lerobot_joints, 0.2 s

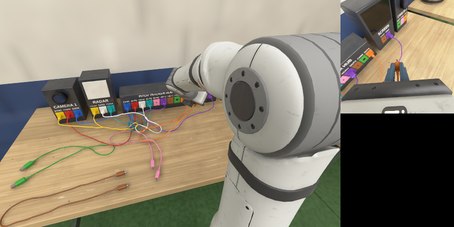R joints -2 2 118 -54 41 86, 556 -104 144, 47 -52 -71, -74 -67 -1, 12. Torso joints 335. Base. Head -12 38. Camera 8 133 530, 77 -16 -61, -20 -98 0
{"j1.pos": -1.8, "j2.pos": 1.8, "j3.pos": 118.1, "j4.pos": -54.1, "j5.pos": 41.3, "j6.pos": 86.3, "grip.pos": 11, "t1.pos": 335.0, "forward.pos": 0.0, "left.pos": 0.0, "turn_left.pos": 0.0, "pan.pos": -11.6, "tilt.pos": 37.7}

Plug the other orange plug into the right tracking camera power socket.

{"j1.pos": 4.7, "j2.pos": 2.0, "j3.pos": 117.9, "j4.pos": -52.4, "j5.pos": 32.3, "j6.pos": 76.2, "grip.pos": 0, "t1.pos": 335.0, "forward.pos": 0.2, "left.pos": 0.0, "turn_left.pos": 0.0, "pan.pos": -11.5, "tilt.pos": 37.8}
